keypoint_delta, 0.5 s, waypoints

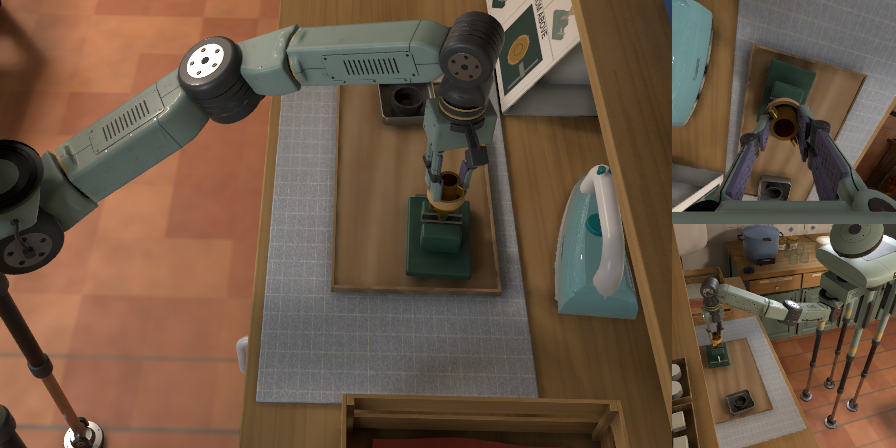R 176 940 804, 0 100 0, -98 0 -21, 33. Base. Camera 1101, 1 79 61, 100 -1 0

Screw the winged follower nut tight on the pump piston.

R500500500513499502484499497 B500500500
